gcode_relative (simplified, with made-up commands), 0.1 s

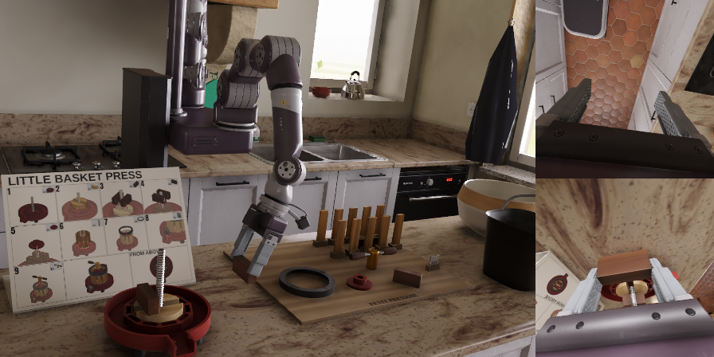R -107 -606 132, -40 -1 -91, 1 -100 0, 71. L 188 415 353, 0 0 -100, 0 100 0, 94. Base. Camera -668 -1570 623, 51 82 -26, 86 -50 10

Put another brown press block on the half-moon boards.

T1 G91 G1 X-0.2 Y-0.3 Z-0.2 A0.0 B0.0 C0.0 S60.9
M100 (base) -23.9 0.2 0.0
